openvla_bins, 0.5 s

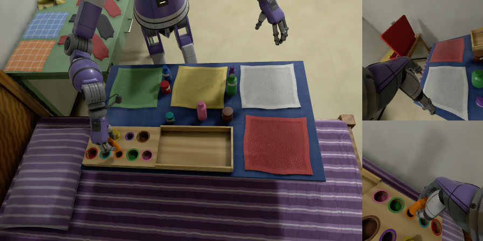R -274 93 1009, 15 51 84, -11 86 -50, 21, tips 14 25 124, 25 62 125, 6 60 125, -10 43 55. L 348 -347 1029, 13 51 85, -57 -67 48, 96, tips 15 12 123, 21 -106 124, 4 -106 125, -13 -107 122. Base. Camera 992, -13 -50 -85

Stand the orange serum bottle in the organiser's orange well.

127 143 145 129 127 126 17 128 128 128 128 128 128 128 128 128 128 128 128 128 128 128 128 128 128 255 128 128 128 128 128 128 128 128 128 128 128 128 128 128 128
